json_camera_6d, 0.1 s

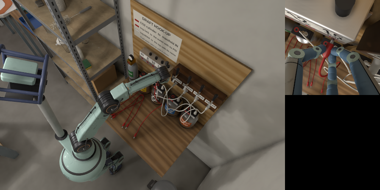R 148 -122 1286, 12 1 99, 68 73 -9, 7, tips 0 -24 145, 6 1 147, -4 2 146. Base. Camera 1444, 0 -49 -87
{"arm": {"position": [0.148, -0.122, 1.286], "rotation": [0.721, -0.687, -0.085, 0.682, 0.726, -0.088], "gripper": 0.007, "thumb": [0.000, -0.024, 0.145], "index": [0.006, 0.001, 0.147], "middle": [-0.004, 0.002, 0.146]}, "base": [0.000, 0.000, 0.000]}

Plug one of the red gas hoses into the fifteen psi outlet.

{"arm": {"position": [0.149, -0.122, 1.286], "rotation": [0.722, -0.687, -0.086, 0.681, 0.727, -0.089], "gripper": 0.025, "thumb": [0.000, 0.000, 0.133], "index": [-0.027, -0.015, 0.117], "middle": [0.027, -0.015, 0.117]}, "base": [0.000, 0.000, 0.000]}
